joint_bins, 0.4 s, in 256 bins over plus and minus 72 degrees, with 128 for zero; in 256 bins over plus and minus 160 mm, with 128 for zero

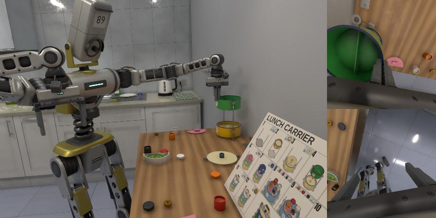R joints 145 71 -123 128 -65 96 -110, 310 -280 277, 0 0 -100, -29 -96 0, 110. L joints 89 71 -75 69 85 -103 -51, 447 526 217, 0 0 -100, -75 -66 0, 4. Torso joints 455. Base. Camera 976 -631 481, -60 77 -24, 80 60 -6

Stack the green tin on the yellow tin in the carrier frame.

128 128 128 128 128 128 128 255 126 129 128 129 128 130 128 0 128 128 128 128
